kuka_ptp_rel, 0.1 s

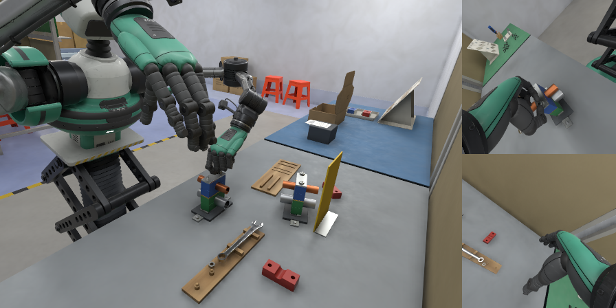R joints 114 43 -67 81 -109 92 -146, 631 -228 360, 0 0 -100, 100 0 0, 96, tips 15 -12 123, 21 106 124, 4 106 125, -13 107 122, -28 104 102. L joints 107 47 -99 99 122 -61 -56, 490 76 109, 2 1 -100, 15 99 1, 3, tips 19 -34 106, 18 -58 109, 7 -45 63, -11 -43 56, -22 -42 51. Torso joints 172. Base. Camera 889 -472 483, -51 76 -42, 81 58 6

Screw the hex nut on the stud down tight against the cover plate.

L: PTP_REL {A1 -0.71, A2 -4.15, A3 0.88, A4 -5.07, A5 1.41, A6 -7.67, A7 -10.26}
L: GRIP(0.0)
